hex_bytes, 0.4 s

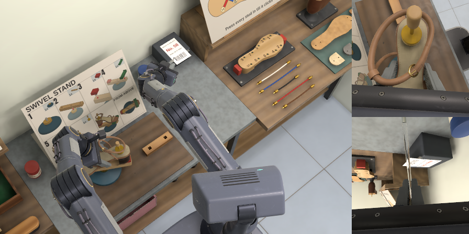R 47 1634 1115, 37 54 75, -89 -1 45, 4. L -183 1663 736, 48 87 12, 24 1 -97, 51. Base. Camera 2590, 4 88 48, 100 -4 0

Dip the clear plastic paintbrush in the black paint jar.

8288008018098157F3FFF7F782F7EC659802AD6B25800800800
